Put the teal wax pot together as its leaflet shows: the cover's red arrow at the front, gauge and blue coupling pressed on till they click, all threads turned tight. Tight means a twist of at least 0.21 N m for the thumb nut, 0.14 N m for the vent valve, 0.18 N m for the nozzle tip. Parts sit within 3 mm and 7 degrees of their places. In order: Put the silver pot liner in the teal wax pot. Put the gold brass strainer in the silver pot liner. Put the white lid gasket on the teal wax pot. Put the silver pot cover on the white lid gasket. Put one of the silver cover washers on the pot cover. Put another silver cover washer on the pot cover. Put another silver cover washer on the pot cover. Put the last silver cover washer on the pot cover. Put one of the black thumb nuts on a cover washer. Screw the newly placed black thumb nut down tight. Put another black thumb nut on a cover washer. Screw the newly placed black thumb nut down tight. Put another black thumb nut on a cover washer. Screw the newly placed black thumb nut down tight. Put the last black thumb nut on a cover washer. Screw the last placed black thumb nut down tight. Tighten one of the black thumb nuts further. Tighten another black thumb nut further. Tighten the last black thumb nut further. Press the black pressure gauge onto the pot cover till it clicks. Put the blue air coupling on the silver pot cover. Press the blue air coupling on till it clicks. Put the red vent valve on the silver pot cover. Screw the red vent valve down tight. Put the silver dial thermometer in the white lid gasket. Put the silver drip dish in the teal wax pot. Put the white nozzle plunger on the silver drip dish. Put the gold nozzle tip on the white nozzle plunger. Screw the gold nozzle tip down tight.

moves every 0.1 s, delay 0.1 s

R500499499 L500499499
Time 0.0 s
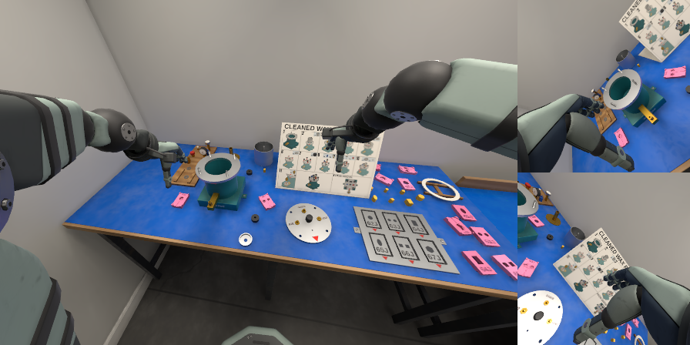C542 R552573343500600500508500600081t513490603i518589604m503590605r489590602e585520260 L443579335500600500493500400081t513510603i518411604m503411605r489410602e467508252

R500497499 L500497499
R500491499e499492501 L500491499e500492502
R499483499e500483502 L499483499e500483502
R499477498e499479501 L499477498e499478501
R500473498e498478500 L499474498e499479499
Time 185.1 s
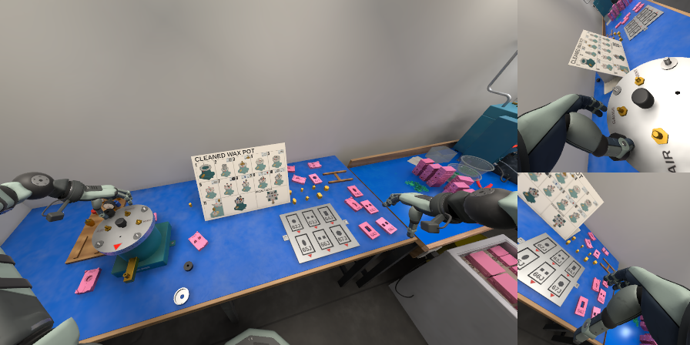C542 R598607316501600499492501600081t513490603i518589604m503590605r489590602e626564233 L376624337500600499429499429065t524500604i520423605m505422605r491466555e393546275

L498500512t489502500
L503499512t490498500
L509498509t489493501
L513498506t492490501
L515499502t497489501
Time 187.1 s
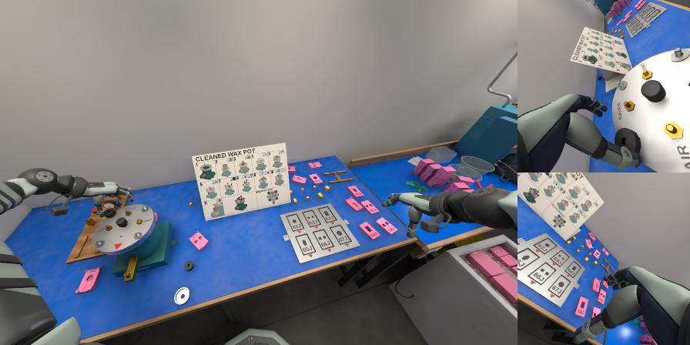C542 R599607317502600499492501600081t513490603i518589604m503590605r489590602e627564233 L375624341500600498429499429078t522513602i520423605m505422605r491466555e392550276

L500489499t485486502
L494495482t492488500
L490497472t502494500
L489497471t505498501
L493498482
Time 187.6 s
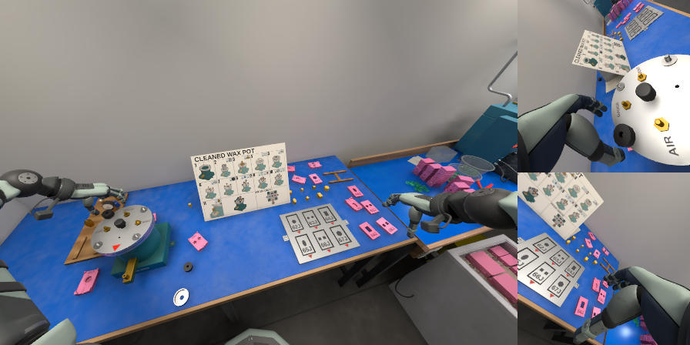C542 R598607316501600499492501600081t513490603i518589604m503590605r489590602e626564232 L372621334500600500429500430063t508498604i520423605m505422605r491466555e391547272

hold
hold
Lt501500500
hold
hold
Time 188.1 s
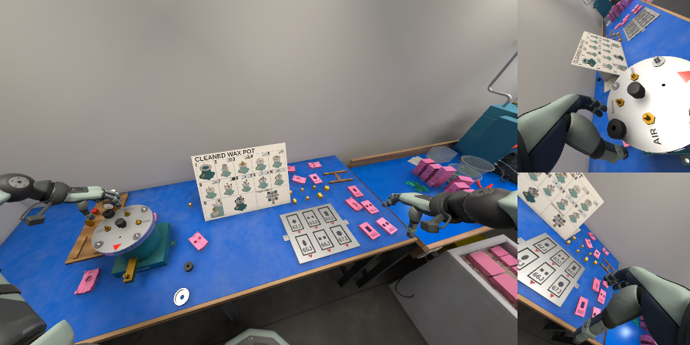C542 R599607316502600499492502600081t513490603i518589604m503590605r489590602e626563232 L371621331500600499429500430063t512499605i520423605m505422605r491466555e391546270

L500498497
L501498497
hold
hold
hold
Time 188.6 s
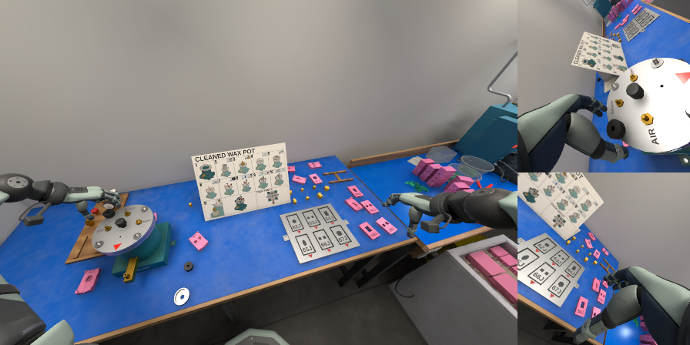C542 R599607316502600499492501600081t513490603i518589604m503590605r489590602e626564232 L371620331500600500429500430063t512499605i520423605m505422605r491466555e391546270

hold
L503495498500499500500t500497500i500505500m500504500
L508489498500497500500t500496500i500506500m500505500
L518486497500493500500t500496500i500506500m500505500
L529486495500489500500t500496500i500504500m500505500
L537487493500485500500t500496500
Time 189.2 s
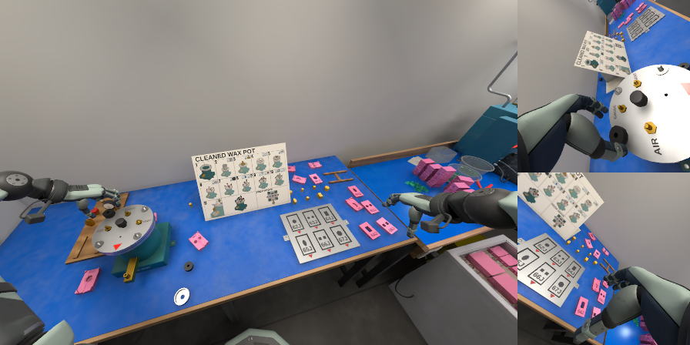C542 R599607316502600499492501600081t513490603i518589604m503590605r489590602e627564232 L375617331500600500433500426056t513495605i520428605m505427605r491466555e395539270

L541490492500482500500t500495500i500503500
L543492491500481500500t501484499i499509500m500507499r500500498
L542492491499482500500t500499500i500500501m500501500r500501500
L541492491499482500500i500498500m500499500
L542492491500482500500
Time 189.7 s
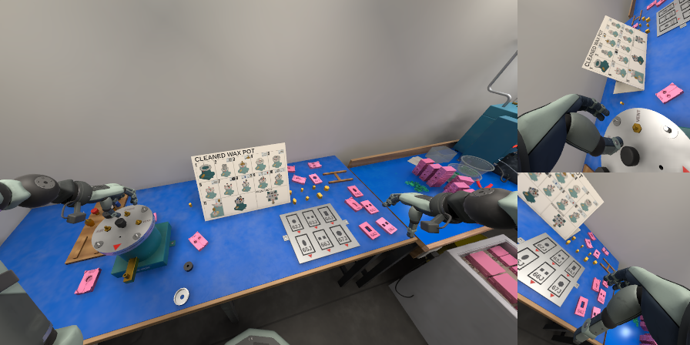C542 R598607316502600499492501600081t513490603i518589604m503590605r489590602e626564232 L397611327500600500462500408038t513484604i519435605m505433605r491466554e418519270

L542492491500482500500r500500501
L541492492500482500500e561489498
L540493492500482500500e566495499
L537494493500484500500
L527495494500488500500
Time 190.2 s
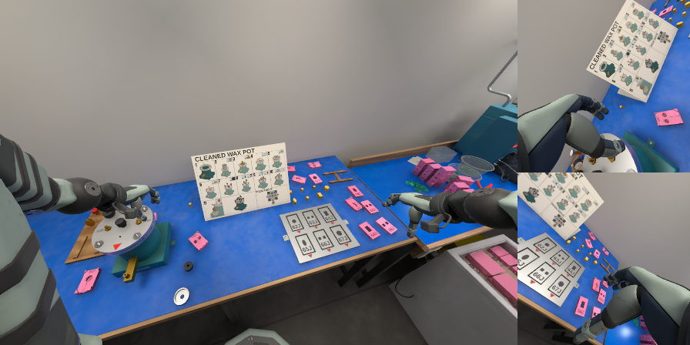C542 R598607316502600499492501600081t513490603i518589604m503590605r489590602e626563233 L419607324500600501497501400048t512491605i520430605m505430605r491466556e449510267

L516497496500492500500e525500491
L506498497e510499494
L499499499500499499500e502500498
Le500501500
L499500500500500500500
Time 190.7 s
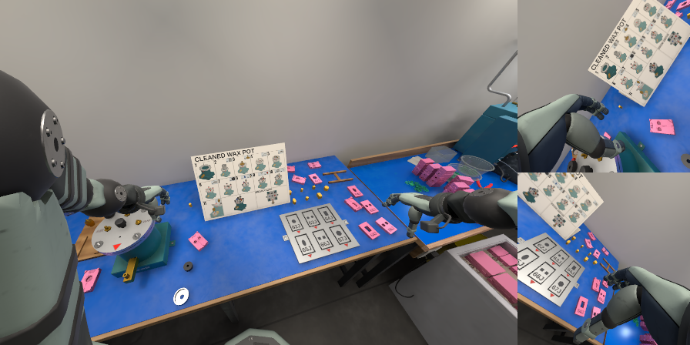C542 R598607316502600499492501600081t513490603i518589604m503590605r489590602e626563233 L428605322500600501510501401048t512491605i520430605m505430605r491466556e462510263

hold
hold
B502496506
B507489516
B512481528
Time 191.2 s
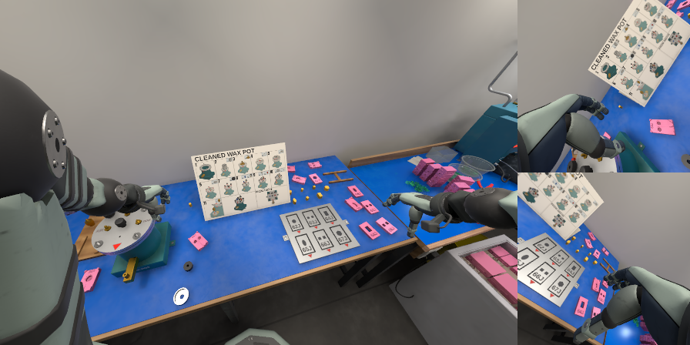C542 R599607316502600499492501600081t513490603i518589604m503590605r489590602e626564233 L428605323500600501510501401048t512491605i520430605m505430605r491466556e462510263

B516474538
B521467548
B525461557
B528457564
B531454569
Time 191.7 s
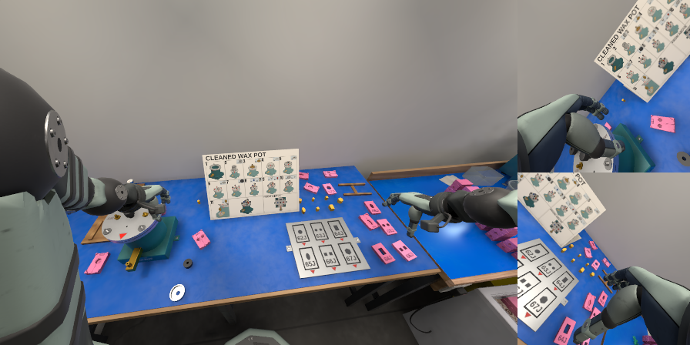C542 R599607317502600499492501600081t513490603i518589604m503590605r489590602e626563233 L428605323500600501510501401048t512491605i520430605m505430605r491466556e462510263

B534451574
B534450575
B535449577
L499500499 B533451574
B532453571
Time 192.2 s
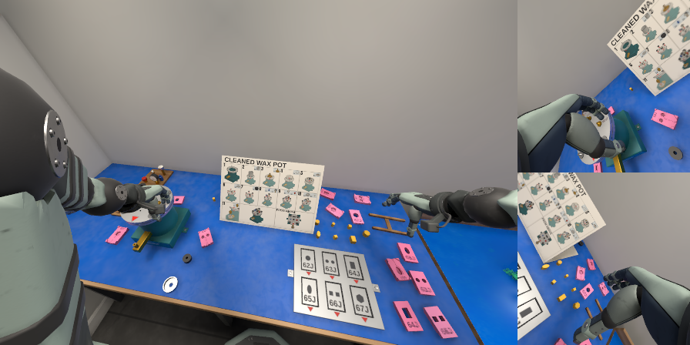C542 R598607317501600499492501600081t513490603i518589604m503590605r489590602e625563233 L428605323500600501510501401048t512491605i520430605m505430605r491466556e461510263

B530456567
B527460561
B523465552
B518471542
B514477533
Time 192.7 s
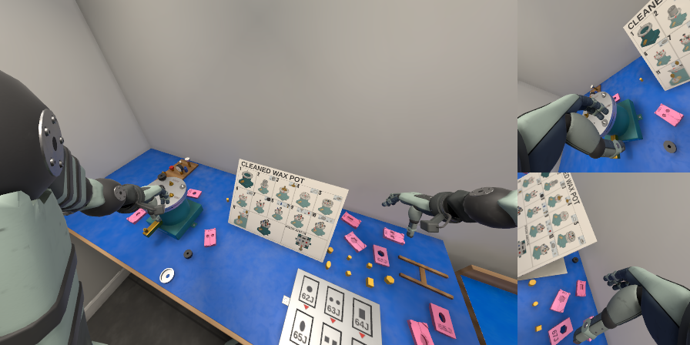C542 R598607316501600499492502600081t513490603i518589604m503590605r489590602e625563232 L427605322500600501510501401048t512491605i520430605m505430605r491466556e461510262

B509485522
B504493510
hold
hold
hold
